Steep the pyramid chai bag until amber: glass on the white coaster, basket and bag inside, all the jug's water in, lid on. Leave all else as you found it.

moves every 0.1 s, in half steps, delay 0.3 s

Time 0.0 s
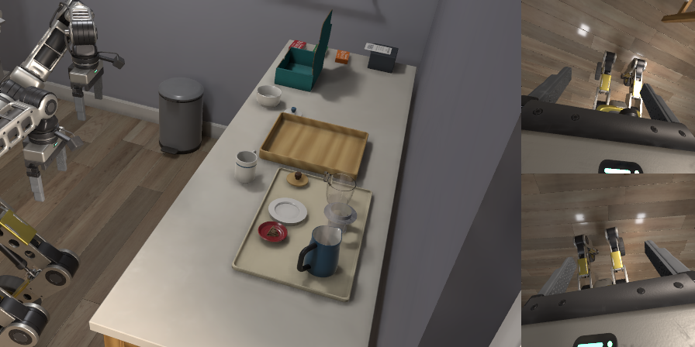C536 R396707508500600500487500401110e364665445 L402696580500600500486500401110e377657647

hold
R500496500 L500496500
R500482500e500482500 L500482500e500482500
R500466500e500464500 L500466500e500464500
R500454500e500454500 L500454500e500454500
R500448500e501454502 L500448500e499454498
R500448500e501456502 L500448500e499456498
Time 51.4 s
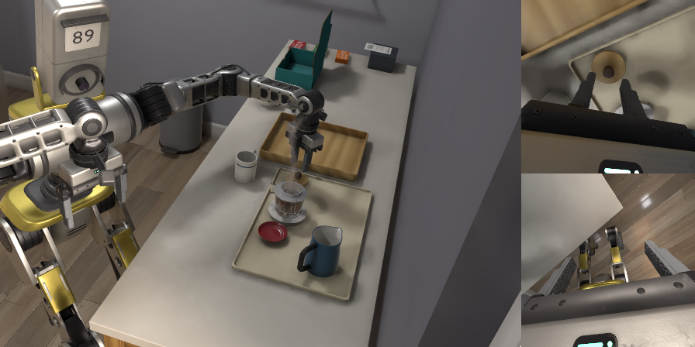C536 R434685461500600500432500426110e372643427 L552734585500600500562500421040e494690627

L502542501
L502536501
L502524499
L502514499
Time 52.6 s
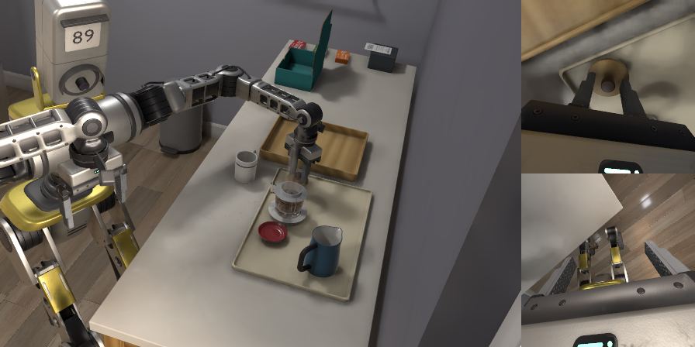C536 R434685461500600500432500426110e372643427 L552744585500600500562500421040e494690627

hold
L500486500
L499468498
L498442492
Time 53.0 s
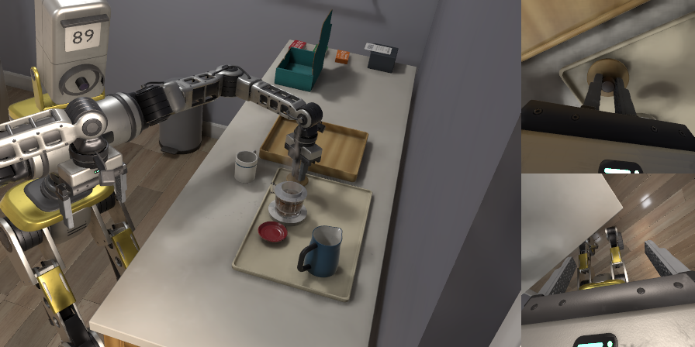C536 R434685461500600500432500426110e372643427 L552744585500600500562500421019e494690627

L498422484
L492414465
L486420444
L482438422
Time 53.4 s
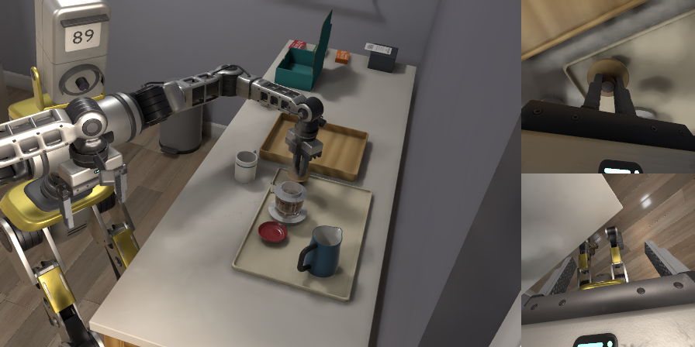C536 R434685461500600500432500426110e372643427 L552737584500600500562500421019e494689627

L479456408
L477470403
L477476403
L480484414
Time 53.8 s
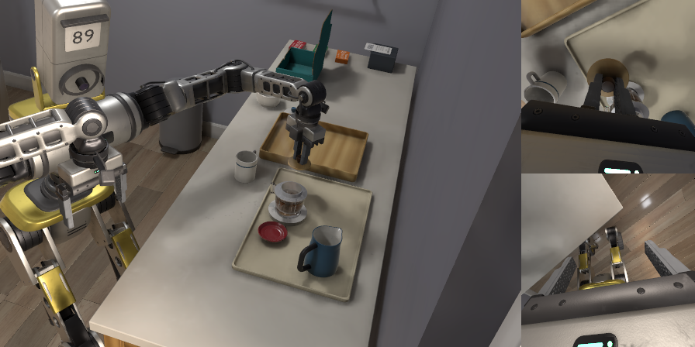C536 R434685461500600500432500426110e372643427 L549720570500600501562500421019e501680620

L485490432
L490506457
L495516481
L498514494
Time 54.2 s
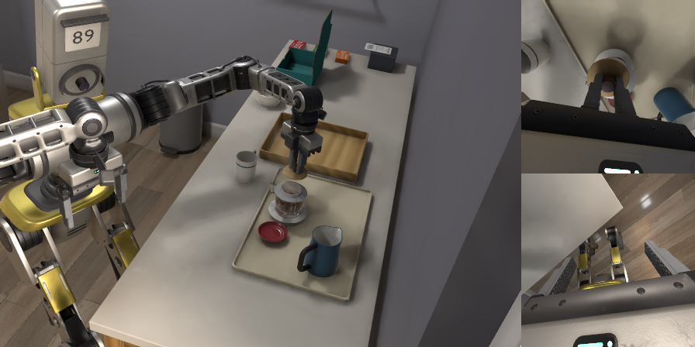C536 R434685461500600500432500426110e372643427 L545715553500600501562501421019e506674612

hold
hold
hold
L500510500
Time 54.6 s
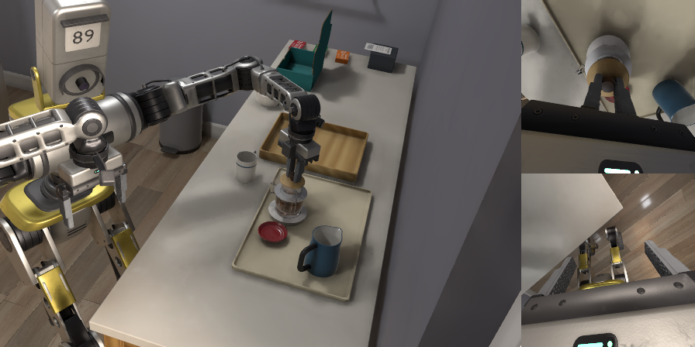C536 R435685461500600500432500426110e372643427 L543717547500600500562500421019e508673609

L500520500
L500526500
L500524500
L500514500
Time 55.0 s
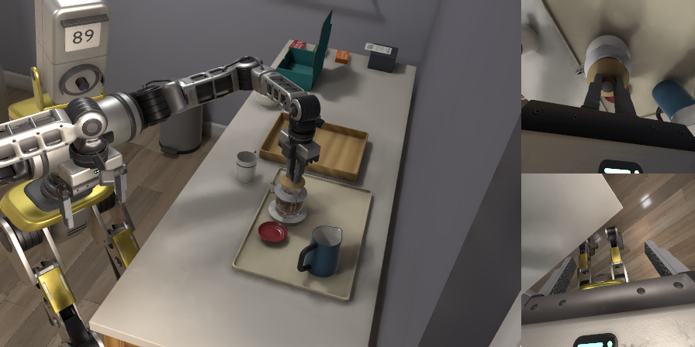C536 R434685461500600500432500426110e372643427 L543718547500600500562500421019e508673609

L501506502500500500516
hold
L500502500
hold
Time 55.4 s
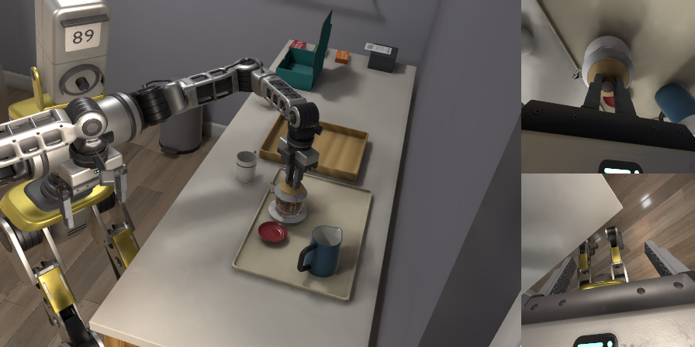C536 R434685461500600500432500426110e372643427 L543723547500600500562500421019e508674609

hold
hold
L500484500
L499468498
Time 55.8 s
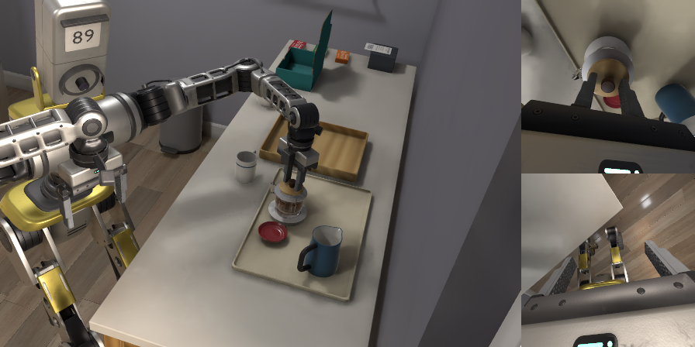C536 R434685461500600500432500426110e372643427 L543723547500600500562500421035e508674609

L492450492501500498500
L481444484503500495540e501474489
L457460466507500490540
L437482451512500484540
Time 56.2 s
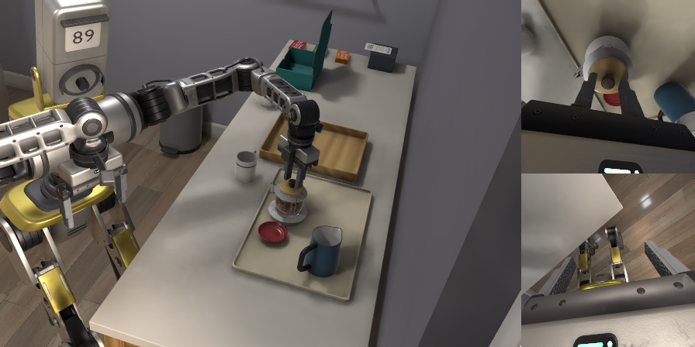C536 R434685461500600500432500426110e372643427 L543720547500600500562500421035e508674609

L423494440516500481522
L420496437516500481500
L423498439514500484500e514450425
L428498443512498484500
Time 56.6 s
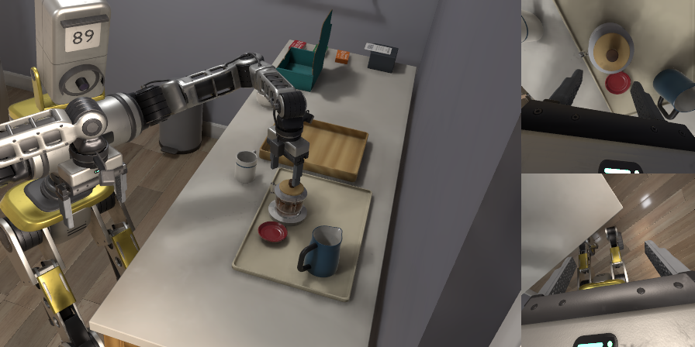C536 R434685461500600500432500426110e372643427 L535711540508600506562500421077e509668605

L447498459509498489500
L468500474507500494500
L487500489
L495500497
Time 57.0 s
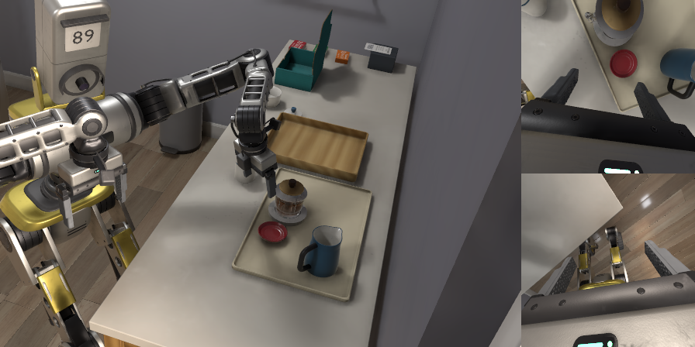C536 R434684461500600500432500426110e372643427 L518711527521596516562500421090e512658590

hold
hold
hold
hold
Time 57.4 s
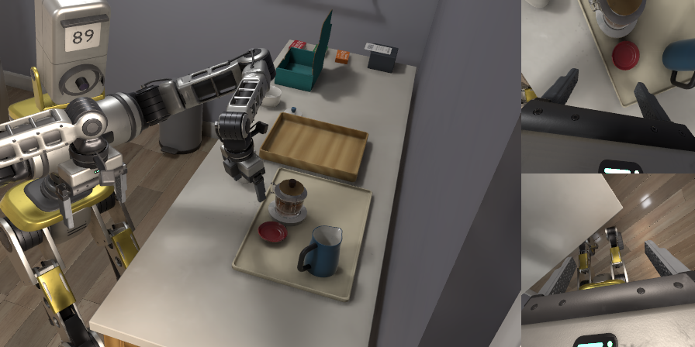C536 R434685461500600500432500426110e372643427 L513711523524595519562500421090e513656584

hold
hold
hold
hold
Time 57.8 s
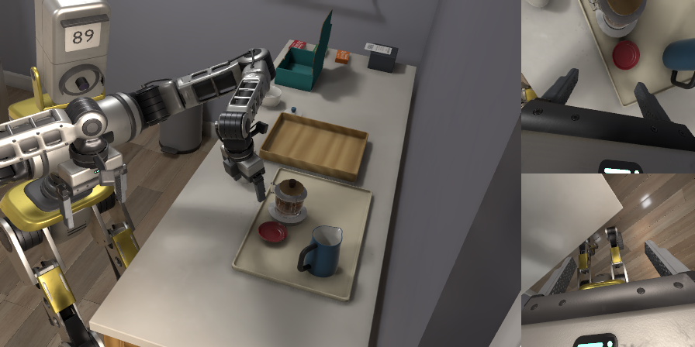C536 R434685461500600500432500426110e372643427 L513711523524595519562500421090e513656584

hold
hold
hold
hold
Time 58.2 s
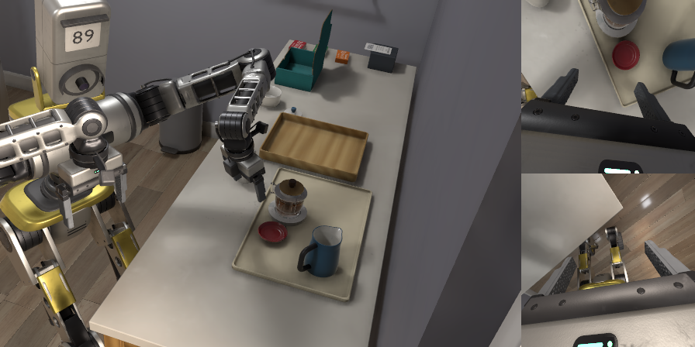C536 R434685461500600500432500426110e372643427 L514711523524595519562500421090e513656584

hold
hold
hold
hold
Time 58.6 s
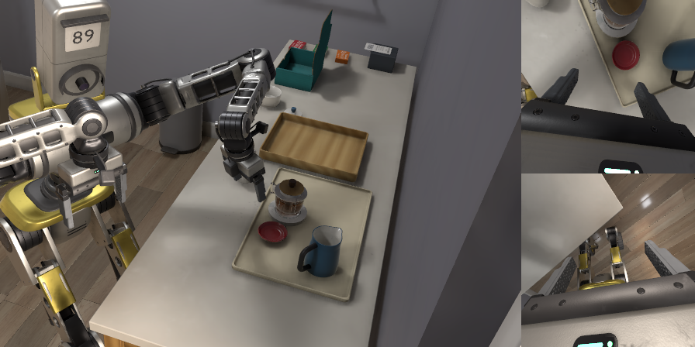C536 R434685461500600500432500426110e372643427 L514711523524595519562500421090e513656584

hold
hold
hold
hold
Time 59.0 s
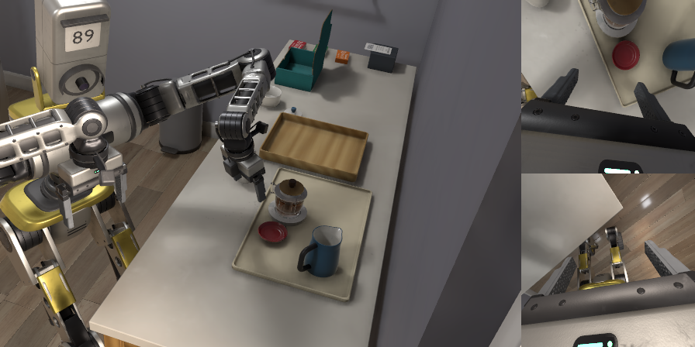C536 R434685461500600500432500426110e372643427 L514711523524595519562500421090e513656584

hold
hold
hold
hold
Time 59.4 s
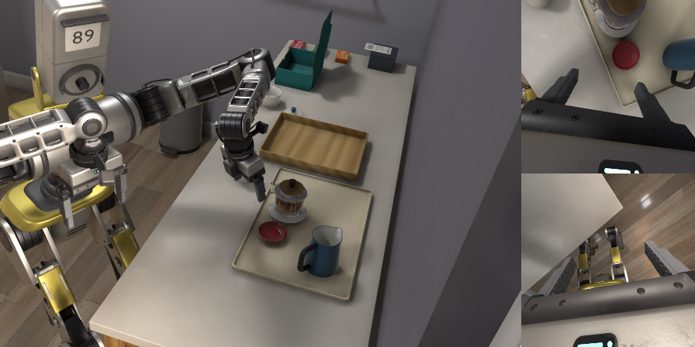C536 R434685461500600500432500426110e372643427 L514711523524595519562500421090e513656584

hold
hold
hold
hold
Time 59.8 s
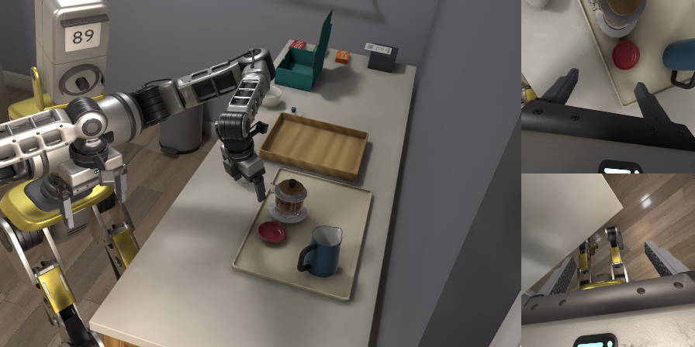C536 R434685461500600500432500426110e372643427 L514711523524595519562500421090e513656584

hold
hold
hold
hold
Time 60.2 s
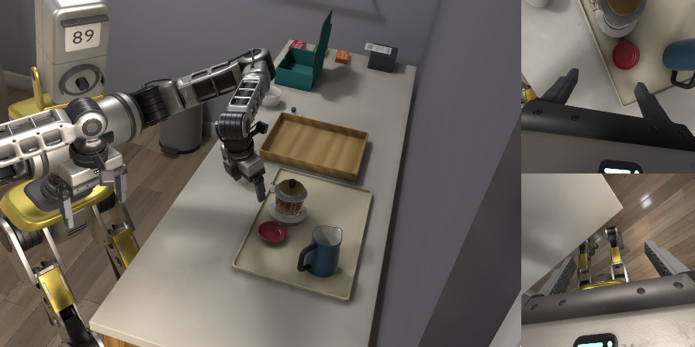C536 R434685461500600500432500426110e372643427 L514711523524595519562500421090e513656584

hold
hold
hold
hold
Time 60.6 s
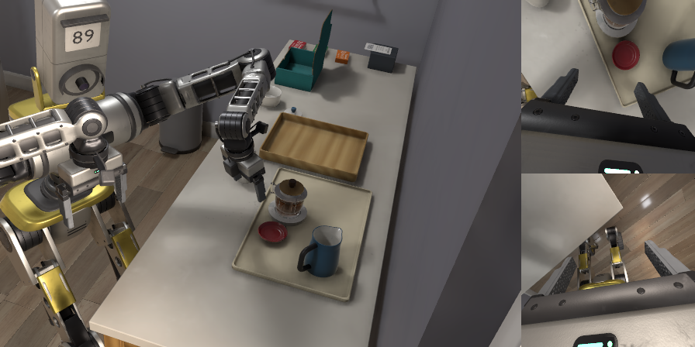C536 R434685461500600500432500426110e372643427 L514711523524595519562500421090e513656584

hold
hold
hold
hold
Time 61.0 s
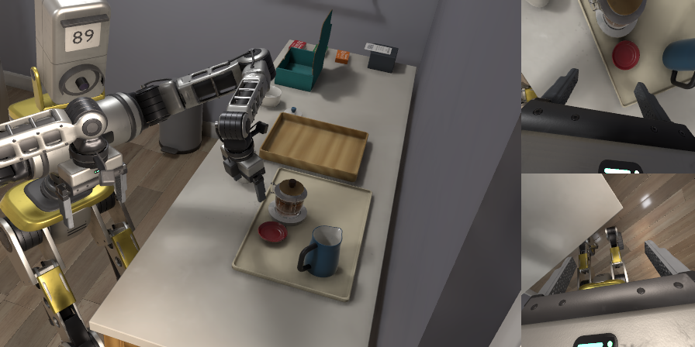C536 R434685461500600500432500426110e372643427 L514711523524595519562500421090e513656584

hold
hold
hold
hold
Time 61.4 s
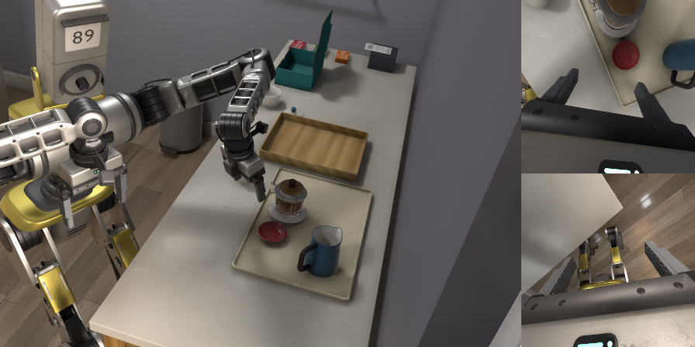C536 R434685461500600500432500426110e372643427 L514711523524595519562500421090e513656584

hold
hold
hold
hold
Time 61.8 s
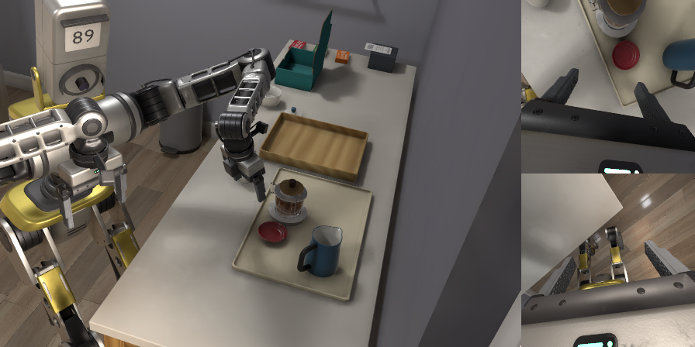C536 R434685461500600500432500426110e372643427 L514711523524595519562500421090e513656584

hold
hold
hold
hold
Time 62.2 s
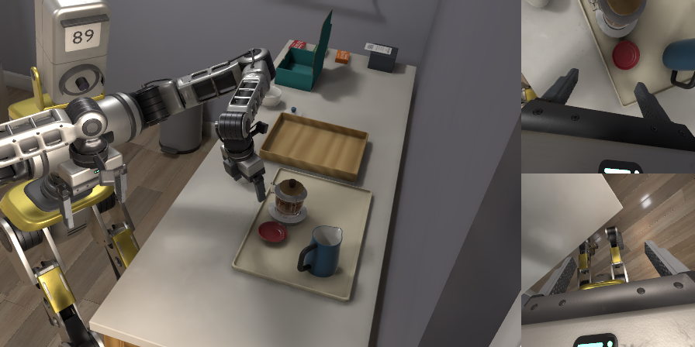C536 R434685461500600500432500426110e372643427 L514711523524595519562500421090e513656584

hold
hold
hold
hold
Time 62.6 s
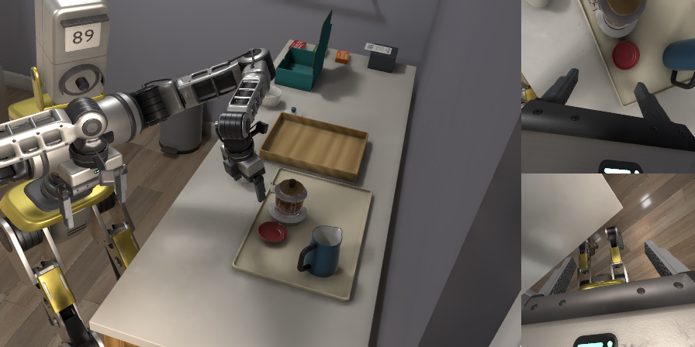C536 R434685461500600500432500426110e372643427 L514711523524595519562500421090e513656584

hold
hold
hold
hold
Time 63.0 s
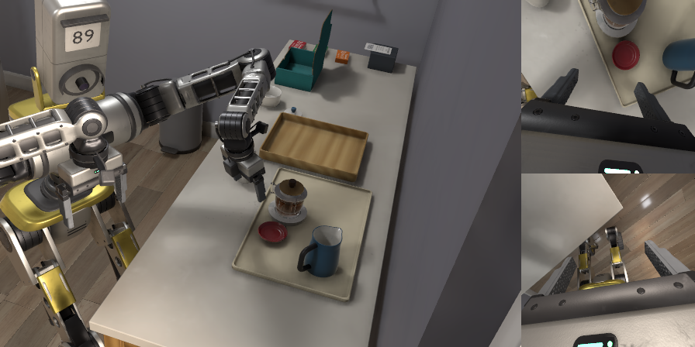C536 R434685461500600500432500426110e372643427 L514711523524595519562500421090e513656584

hold
hold
hold
hold
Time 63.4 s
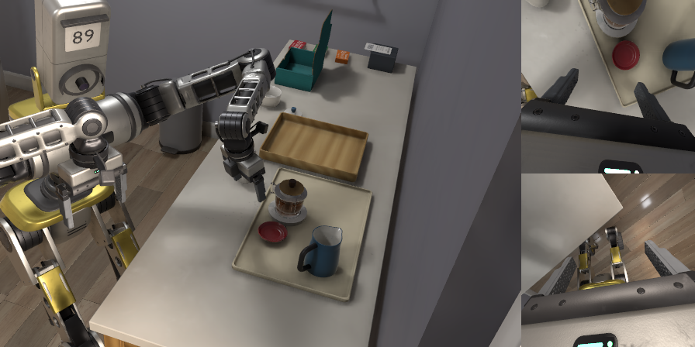C536 R434685461500600500432500426110e372643427 L514711523524595519562500421090e513656584

hold
hold
hold
hold
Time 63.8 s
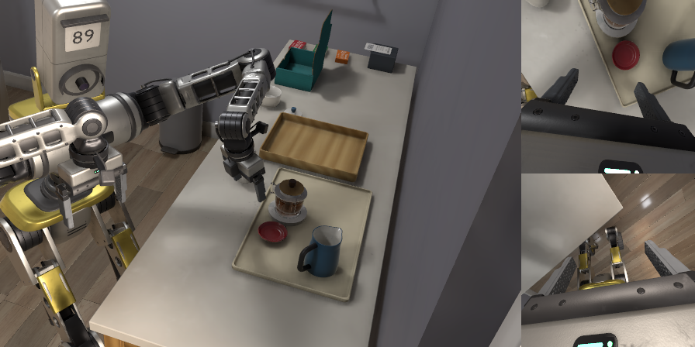C536 R434685461500600500432500426110e372643427 L514711523524595519562500421090e513656584

hold
hold
hold
hold
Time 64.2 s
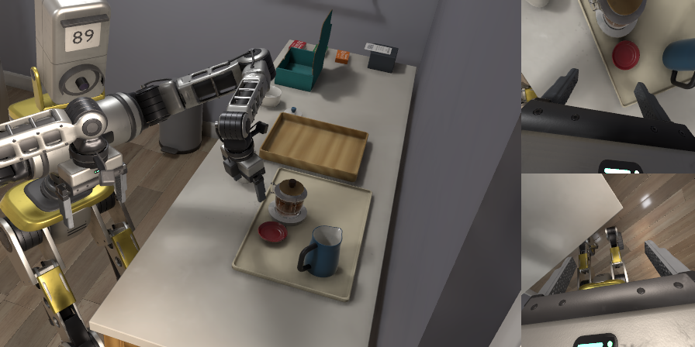C536 R434685461500600500432500426110e372643427 L514711523524595519562500421090e513656584

hold
hold
hold
hold
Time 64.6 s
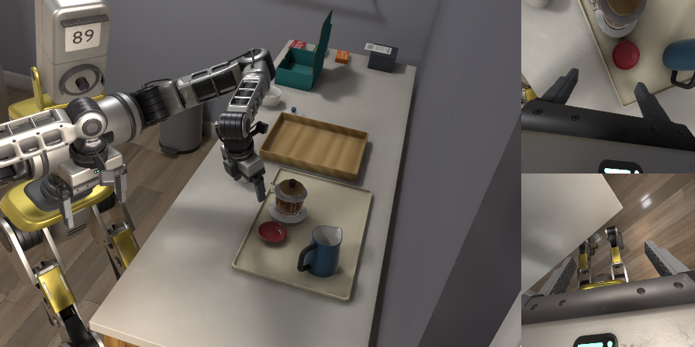C536 R434685461500600500432500426110e372643427 L514711523524595519562500421090e513656584

hold
hold
hold
hold
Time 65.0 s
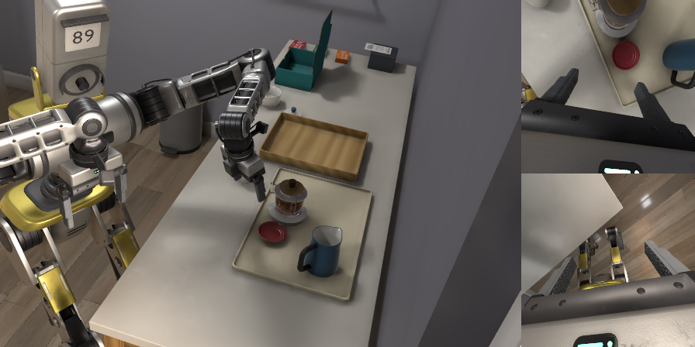C536 R434685461500600500432500426110e372643427 L514711523524595519562500421090e513656584

hold
hold
hold
hold
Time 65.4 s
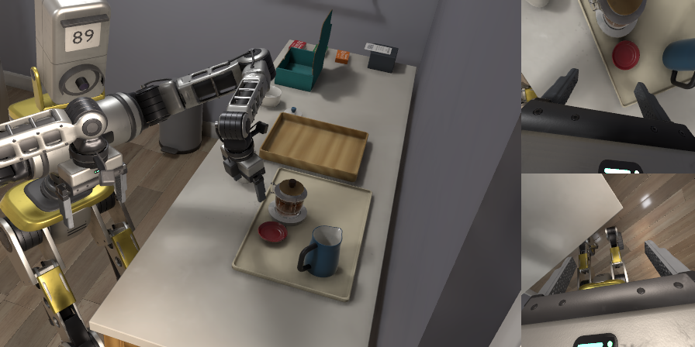C536 R434685461500600500432500426110e372643427 L514711523524595519562500421090e513656584

hold
hold
hold
hold
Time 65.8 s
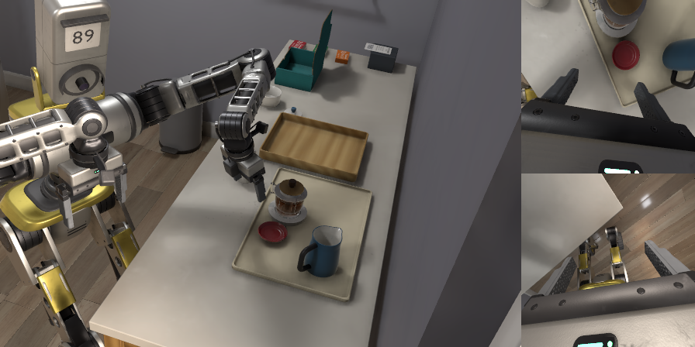C536 R434685461500600500432500426110e372643427 L514711523524595519562500421090e513656584

hold
hold
hold
hold
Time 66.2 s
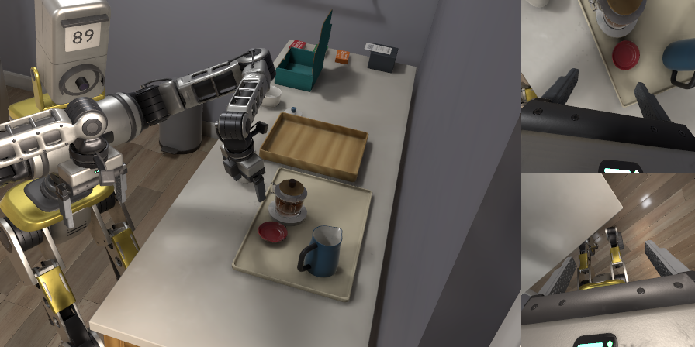C536 R434685461500600500432500426110e372643427 L514711523524595519562500421090e513656584

hold
hold
hold
hold
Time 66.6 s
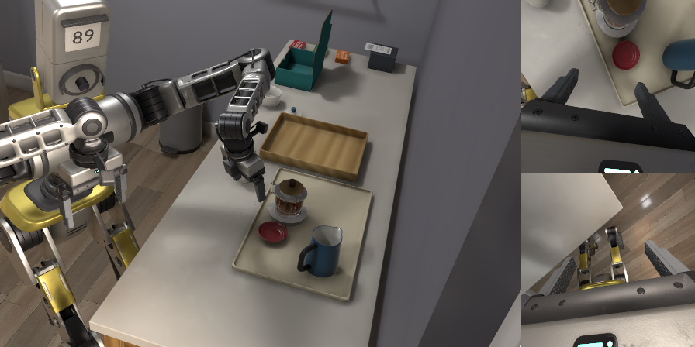C536 R434685461500600500432500426110e372643427 L514711523524595519562500421090e513656584

hold
hold
hold
hold
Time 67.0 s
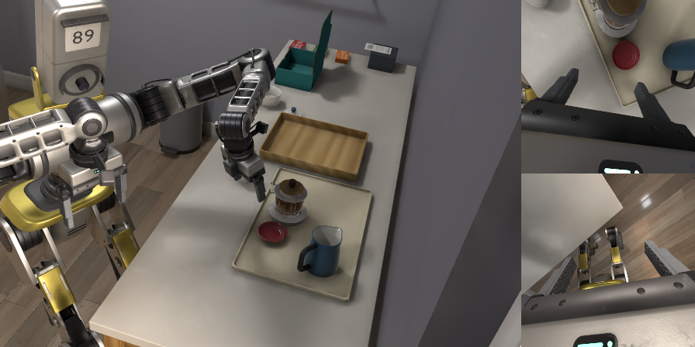C536 R434685461500600500432500426110e372643427 L514711523524595519562500421090e513656584

hold
hold
hold
hold
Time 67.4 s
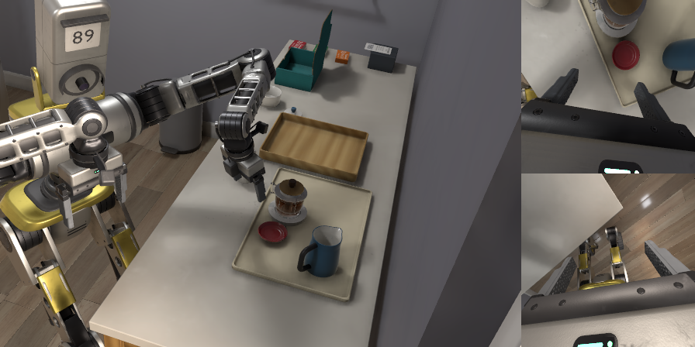C536 R434685461500600500432500426110e372643427 L514711523524595519562500421090e513656584

hold
hold
hold
hold
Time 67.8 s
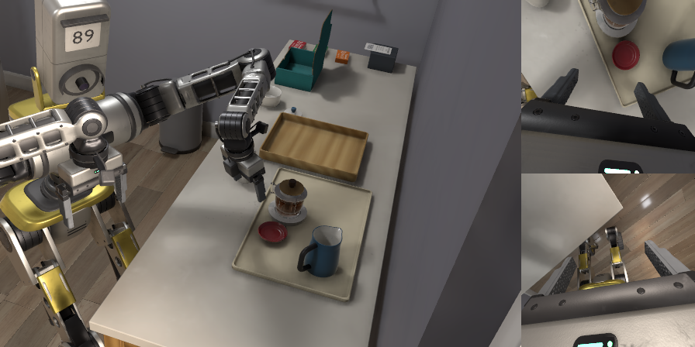C536 R434685461500600500432500426110e372643427 L514711523524595519562500421090e513656584

hold
hold
hold
hold
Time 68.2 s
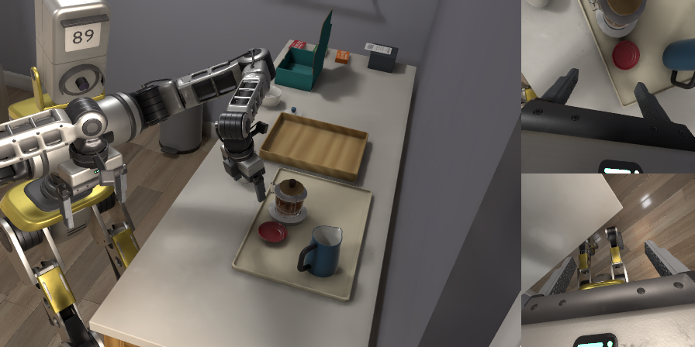C536 R434685461500600500432500426110e372643427 L514711523524595519562500421090e513656584

hold
hold
hold
hold
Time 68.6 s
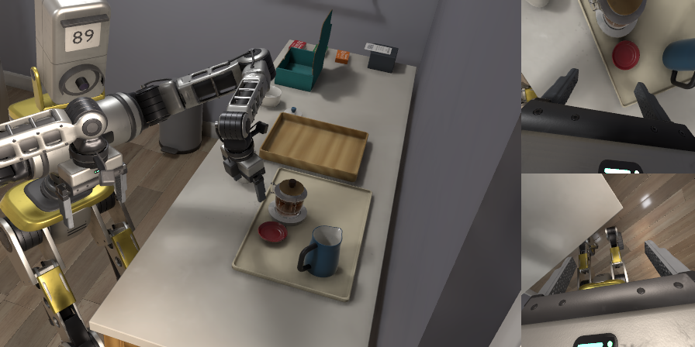C536 R434685461500600500432500426110e372643427 L514711523524595519562500421090e513656584

hold
hold
hold
hold
